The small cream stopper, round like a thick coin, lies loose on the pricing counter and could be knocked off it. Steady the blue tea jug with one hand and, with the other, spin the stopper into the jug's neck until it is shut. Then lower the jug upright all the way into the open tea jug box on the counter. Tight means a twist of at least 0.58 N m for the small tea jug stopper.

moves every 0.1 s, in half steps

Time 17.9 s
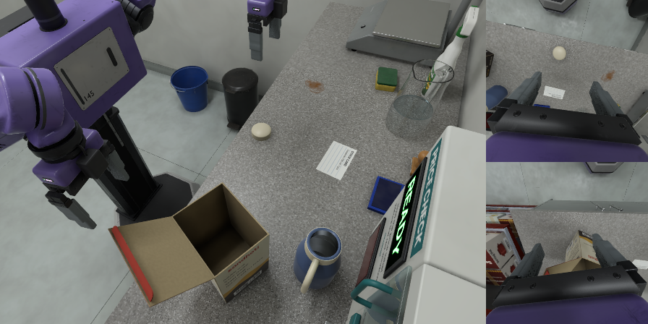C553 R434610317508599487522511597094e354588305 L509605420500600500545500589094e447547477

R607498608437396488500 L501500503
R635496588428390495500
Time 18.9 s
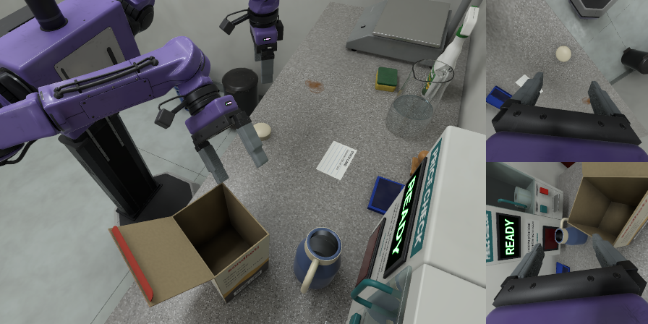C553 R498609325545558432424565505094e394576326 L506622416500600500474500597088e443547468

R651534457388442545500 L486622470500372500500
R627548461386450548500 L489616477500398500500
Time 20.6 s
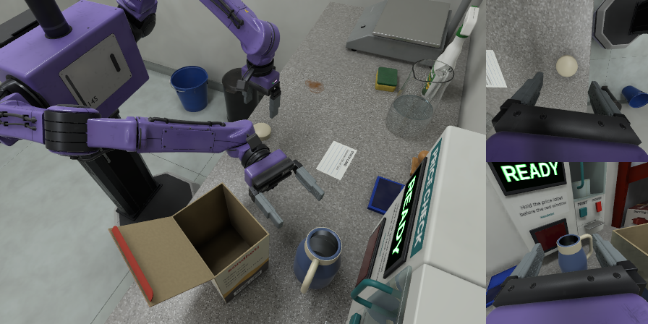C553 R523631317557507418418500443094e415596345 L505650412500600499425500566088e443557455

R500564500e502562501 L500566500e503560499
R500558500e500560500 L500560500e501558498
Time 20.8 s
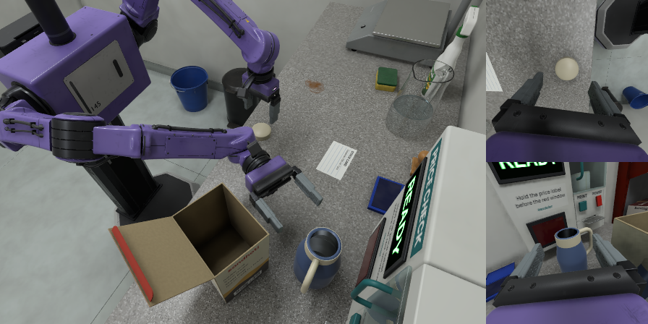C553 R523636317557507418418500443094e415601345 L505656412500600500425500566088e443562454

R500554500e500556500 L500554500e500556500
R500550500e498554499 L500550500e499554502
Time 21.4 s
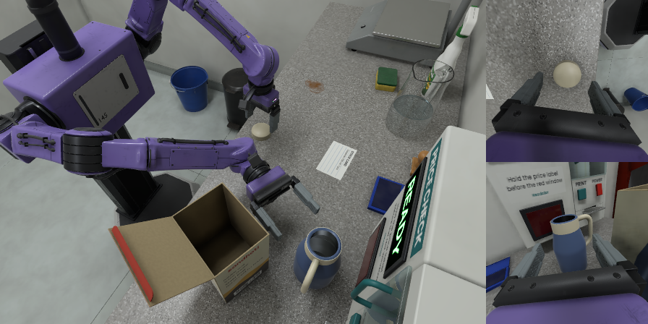C553 R522644317557507418418500443094e414611345 L505664412500600499425500566088e442573455

hold
hold
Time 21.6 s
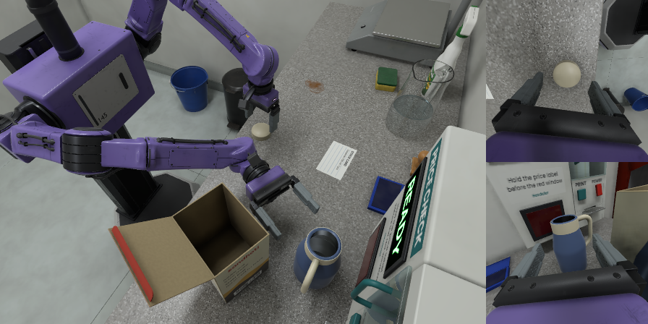C553 R522644317557507418418500443094e414611345 L505664412500600499425500566088e442573455

hold
R504502497 L500504500
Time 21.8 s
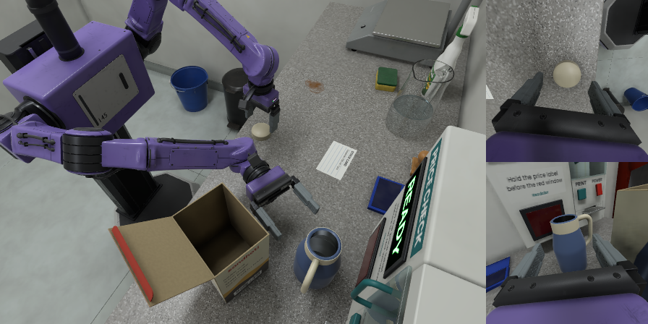C553 R522645317557507418418500443094e414611345 L505664412500600500425500566088e442573455

R514504480 L500516500
R529504461 L499530502
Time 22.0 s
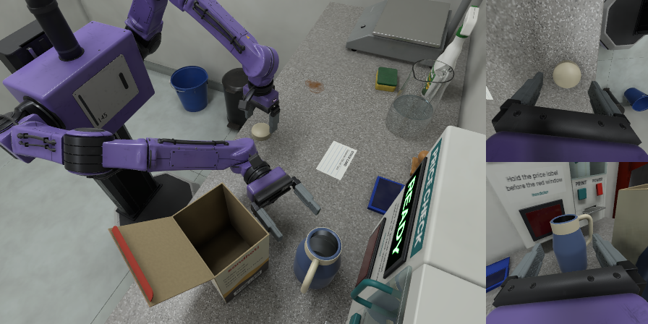C553 R523645316557507418418500443094e415612345 L505665412500600499425500566088e442573455

R547506438 L502546501
R555510427 L502552501
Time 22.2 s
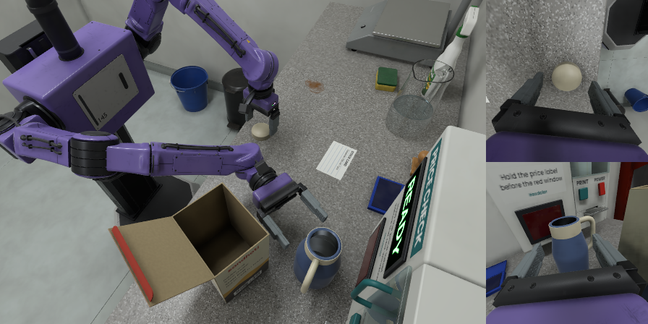C553 R527645311557507418418500443094e416616346 L505669412500600500425500566088e443574454

R554510429 L502552501
R545508437 L500546500
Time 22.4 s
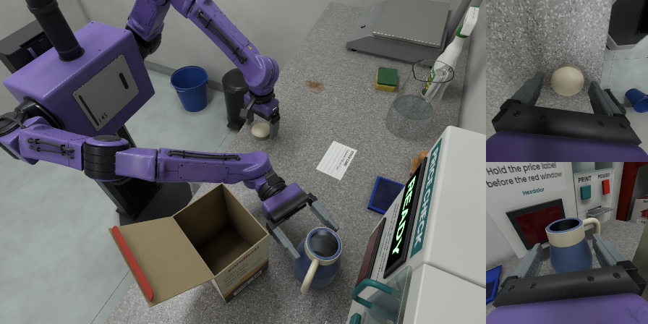C553 R532646305556508418417500443094e418623349 L505673412500600500425500566088e445575453

R527504460 L500532500
hold
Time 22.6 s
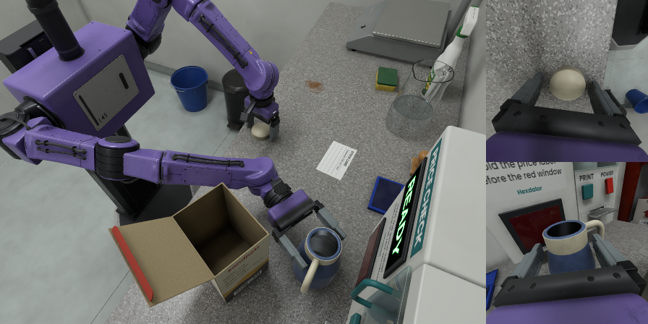C553 R534646302556508418418500443094e420629354 L505676412500600500425500566088e446576452

hold
R499500497
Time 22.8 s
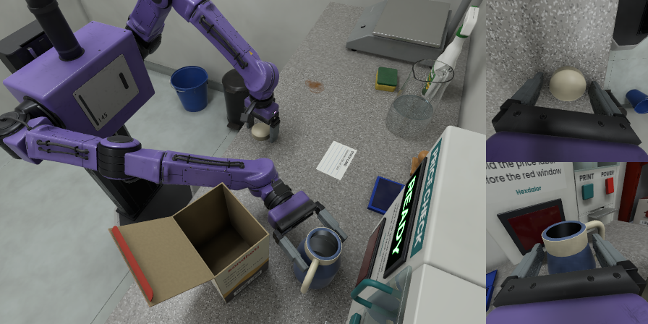C553 R534646301557507418418500443094e420631355 L505676412500600500425500566088e446577452

hold
R500500500500500500460 L500500500500500500460
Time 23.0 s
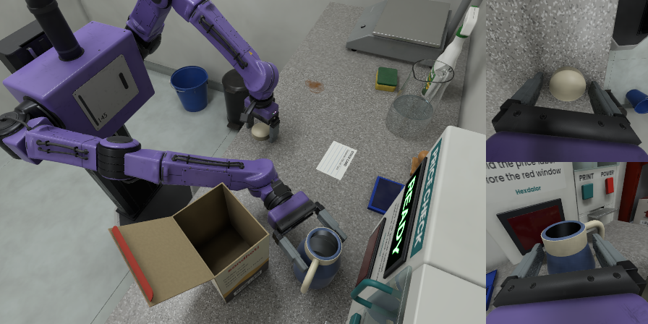C553 R534647301557507418418500443091e420631355 L505676412500600500425500566088e446577452

R500500500500500500460 L500500500500500500460
R500500500500500500460 L500500500500500500460
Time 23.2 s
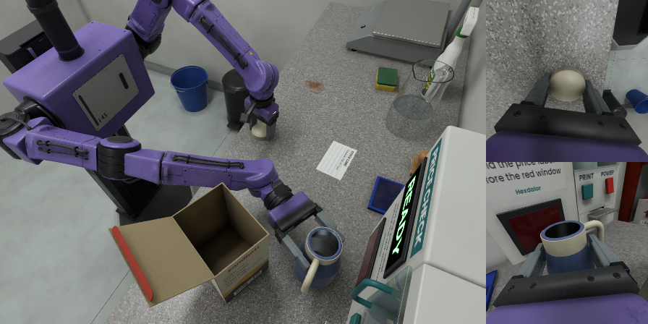C553 R534647301557507418418500443082e420631355 L505676412500600500425500566062e446577452

R500500500500500500490 L499500502500500500490
R500500500500500500490 L500500500500500500490
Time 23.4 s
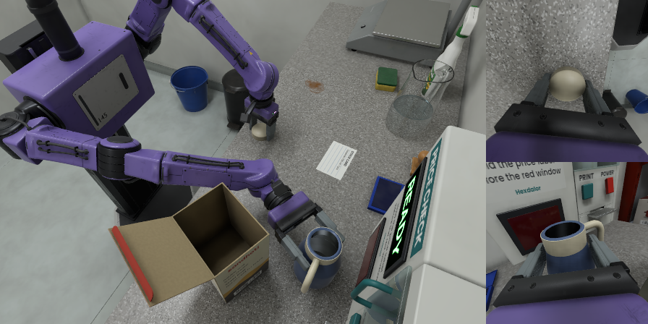C553 R534647301557507418418500443082e420631355 L505676412500600500425500566062e446577452

R500500500500500500490 L500500500500500500490
hold
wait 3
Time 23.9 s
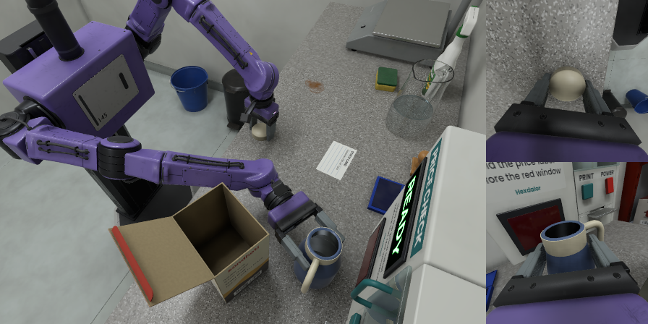C553 R534647301557507418418500443082e420631355 L505676412500600500425500566062e446577452

R493486519500498500500 L499476497
R481474542 L498450495500496500500
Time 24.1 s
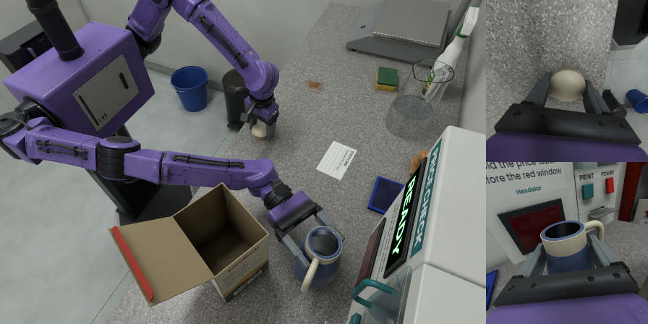C553 R534646302557507418418500443082e420630355 L505675412500600500425500566062e446577452

R462472580500494500500 L497414492500494500500
R442476607498492499500 L496388491500490500500
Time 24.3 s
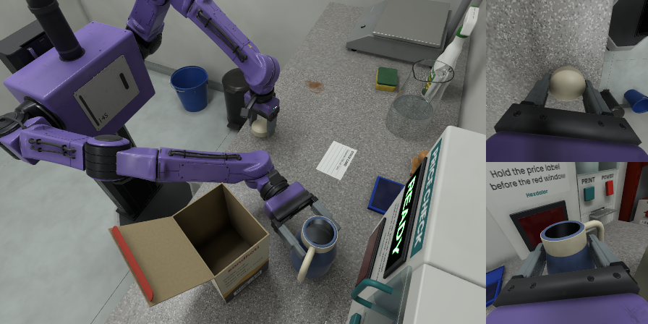C553 R532644308558508419419500441082e418623350 L505668411500600500424500565062e444575453

R428486634498486499500 L494368490501490498500
R421492648498480499500 L496358487500488500500
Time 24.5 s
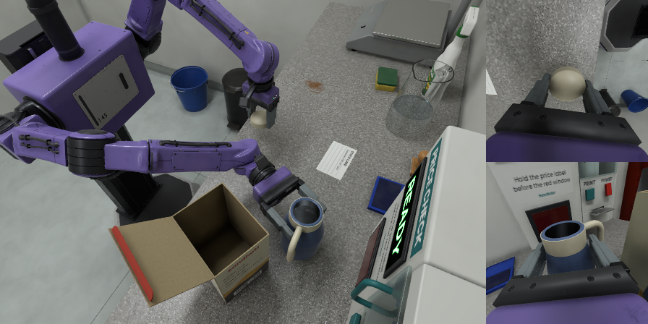C553 R526643319562507422421500438082e415614346 L505658410500600500422501563062e441572454

R420494655500468500500 L494356477500486500500
R420496659500456500500 L494358463502484501500
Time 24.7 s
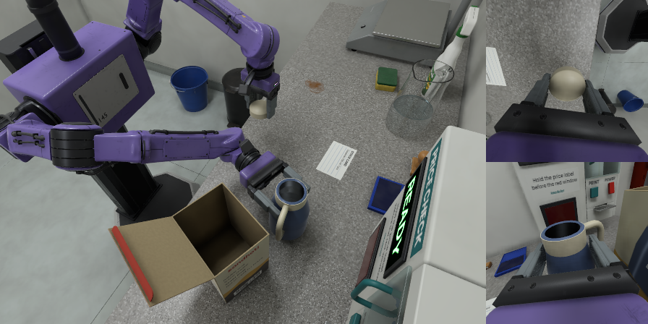C553 R520643332568507427427500431082e412606344 L505646409500600499420500560062e438570455

R420496659500440500500 L488372438502480501500
R421496657501430498500 L483392413502474501500
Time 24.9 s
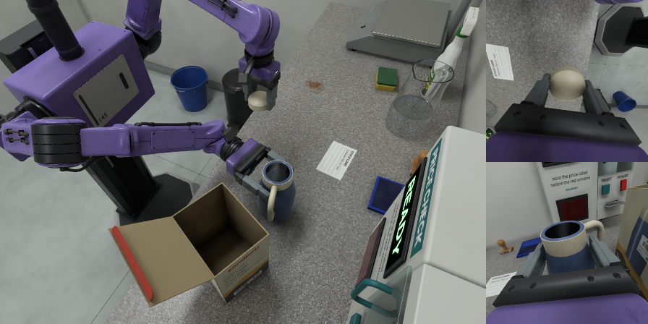C553 R513643345579508440439500420082e408600341 L504635404500600500416500555062e437570455

R425496650501424498500 L477428385500470500500
R431498642501424498500 L475460367500468500500
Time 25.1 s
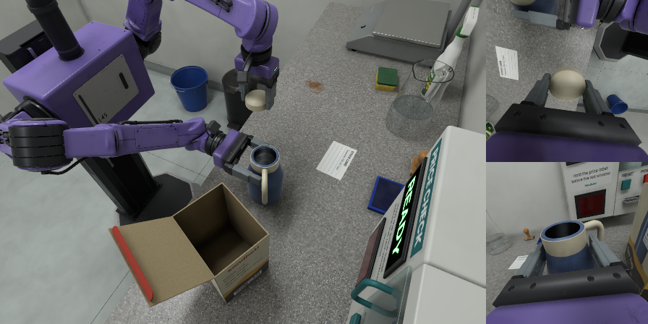C553 R507643357590508457457500410082e403596337 L502629395500600500412500548062e438572450

R445510613498438499500 L473490361500468500500e538576429
R460522583498454499500 L475506367500470500500e547594429
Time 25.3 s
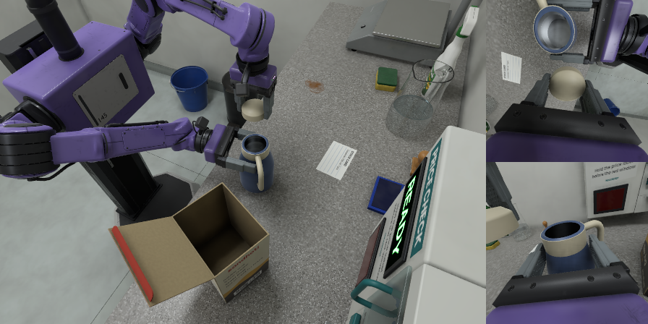C553 R502644366596508474474500403082e398594333 L500628384500600501408500540062e440578444

R478522547498474499500 L481520392498472499500e543586446
L487528424498476499500e529572456
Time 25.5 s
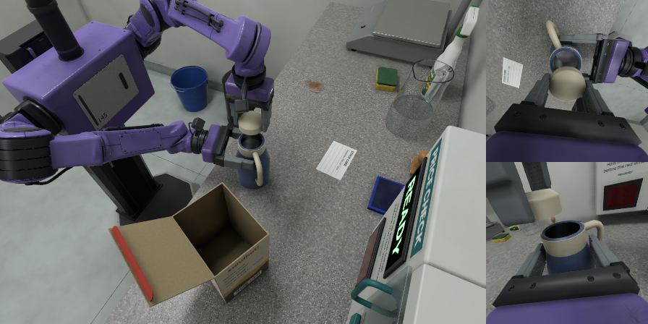C553 R501646370598507481481500402082e398595331 L498630375500600501406500533062e444585439

R497504510 L493526456
L495516479497492501500
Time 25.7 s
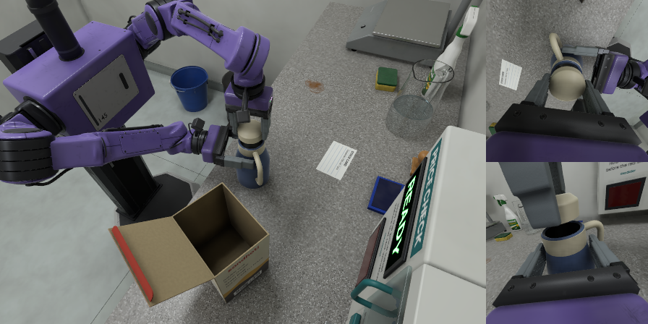C553 R501647370598507482482500402082e398596331 L498632371500600501404500529062e446590436

hold
hold
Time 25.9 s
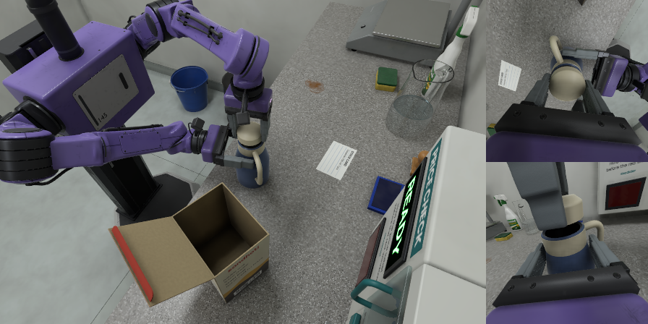C553 R501647370598507482482500402082e398596331 L497632371500600500404500528062e446591436

hold
hold
L500506500
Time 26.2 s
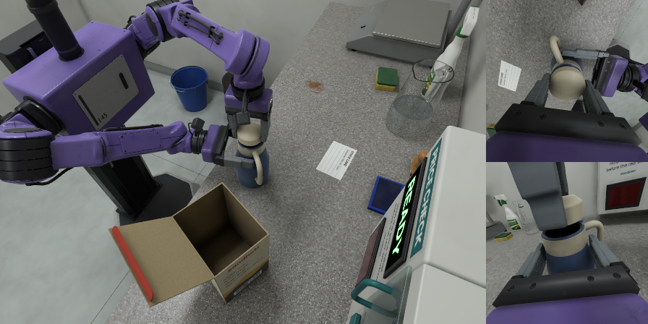C553 R501647370598507482482500402082e398596331 L497632371500600500404500528062e446591436

L500514500
L502520501
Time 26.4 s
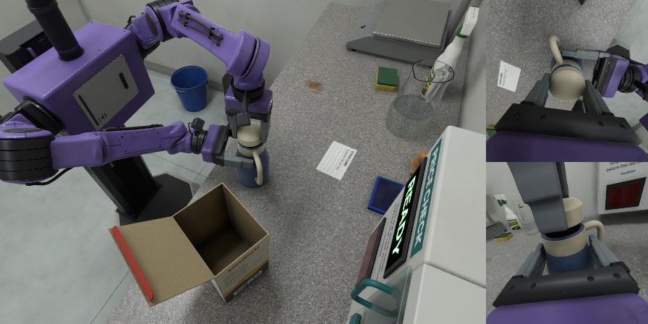C553 R501647370598507482482500402082e398596331 L497634371500600500404500528062e446591436

L502522501501502498500
L499516502501514498500e503494508
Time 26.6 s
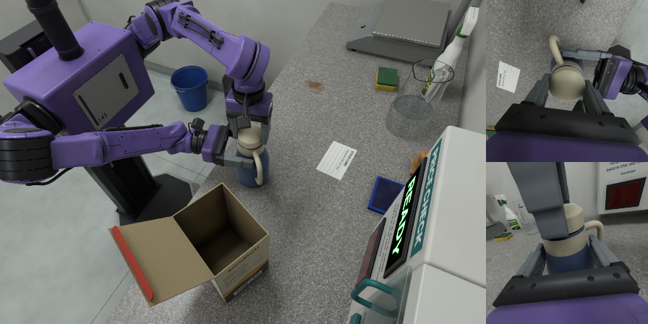C553 R501646370598507482482500402082e398596331 L497635371500600500404500528062e446591436

L499510502500534500500e507496508
R500500500 L500510500500572500500e511500510
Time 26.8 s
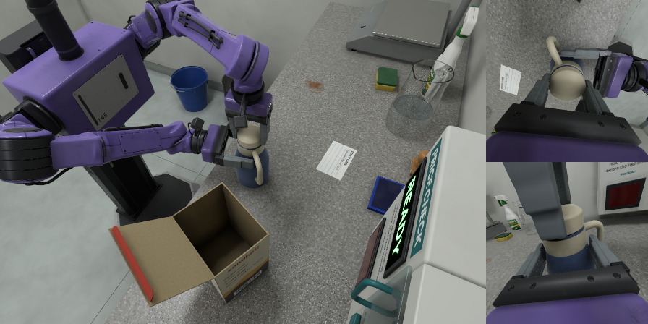C553 R501646370598507482482500402082e398596331 L497635371500600500407500537062e446590437

L501510498500606500500
L501510498500630500500
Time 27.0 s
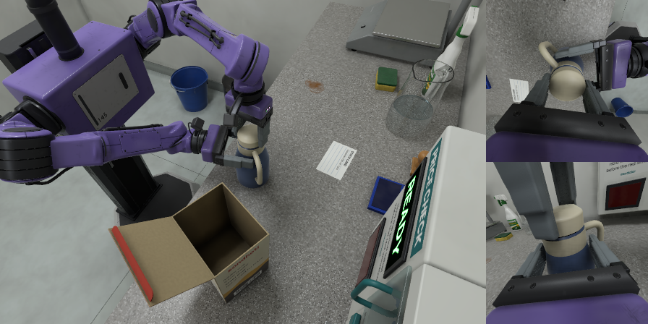C553 R501646370598507482482500402082e398596331 L497635371500600500422500562062e447590437

L501510498500640500500
L501510498500642500500
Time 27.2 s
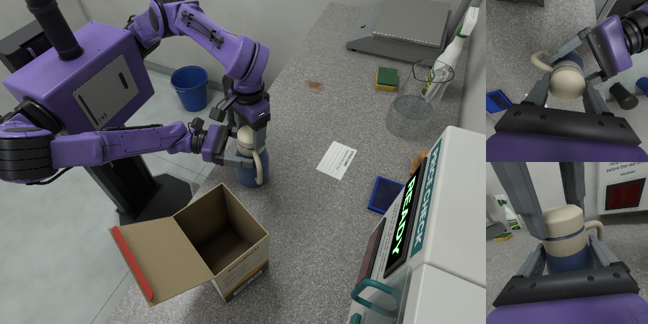C553 R501646370598507482482500402082e398596331 L497635371500600500451500587062e448591438

L501508498500644500500
L500508500500644500500
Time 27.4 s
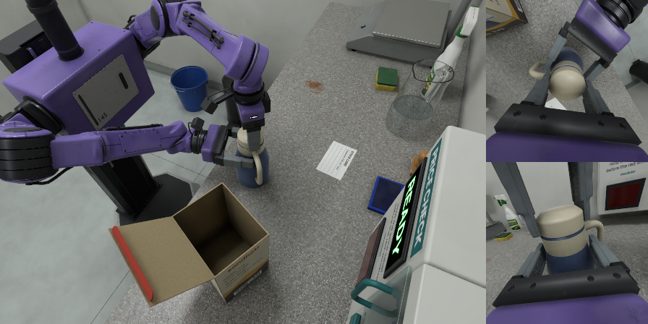C553 R501646370598507482482500402082e398596331 L497635371500600500488500599062e449591438

L500508500500644500500
L500508500499644502500
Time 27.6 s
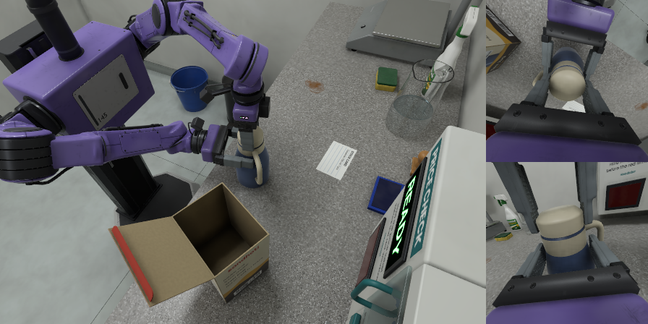C553 R501646370598507482482500402082e398596331 L497635371501600500527500596062e449591439

L500508500499644502500
L500508500499644502500
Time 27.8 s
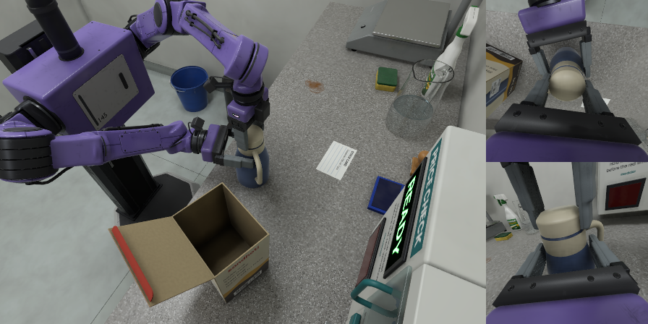C553 R501646371598507482482499402082e398596331 L497636371501600500562499578062e450591440

L500508500499644502500
L500506500499644502500e521512513
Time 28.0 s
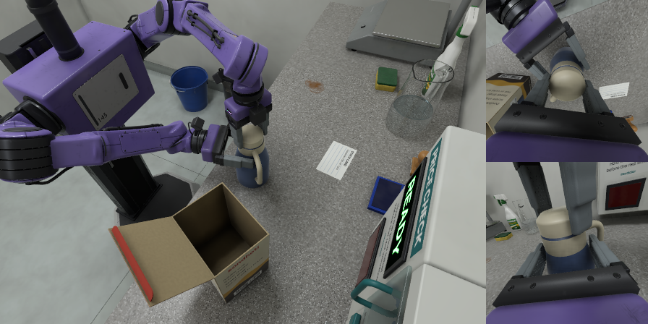C553 R501646371598507482482500402082e398596331 L497636371501600500587499549062e451591440

L502506501499644502500
L502506501501644503500
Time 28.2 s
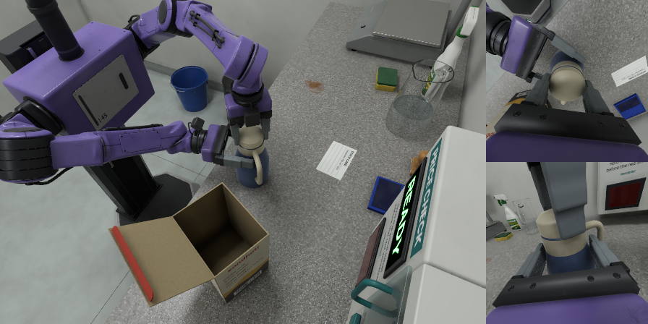C553 R501646370598507482482500402082e398596331 L497636371501600500599499511062e453592441

L502506501501644503500
L502506501500644500500
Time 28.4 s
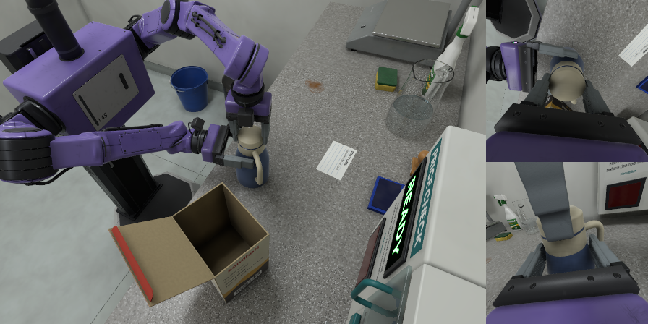C553 R501646370598507482482500402082e398596331 L497636371500600500596500472062e454594442

L501506503500644500500
L501506503500644500500
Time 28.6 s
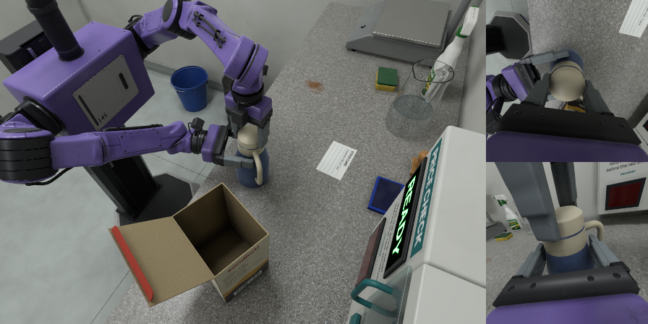C553 R501646370598507482482500402082e398596331 L497636371501600499578499437062e455594442

L501504503502644501500
L502504501502644501500
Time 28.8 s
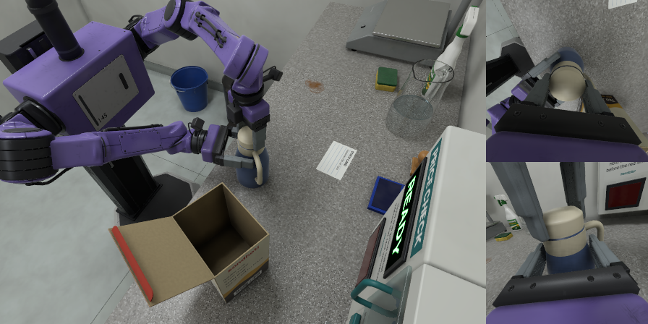C553 R501646370598507482482500402082e398596331 L497636371500600500548499412062e456595443

L504504502502644501500
L503504504500644500500
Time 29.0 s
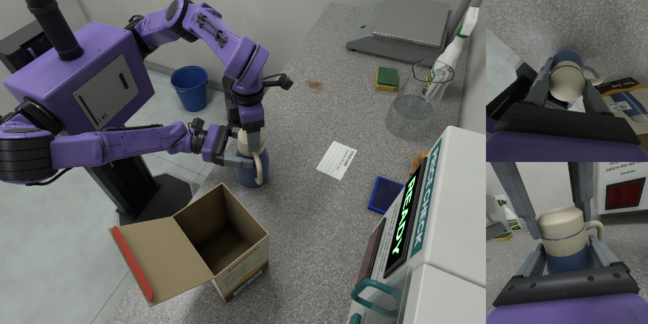C553 R501646370598507482482500402082e398596331 L497636371500600500510500401062e457596443

L503504504500644500500
L503504504501644498500
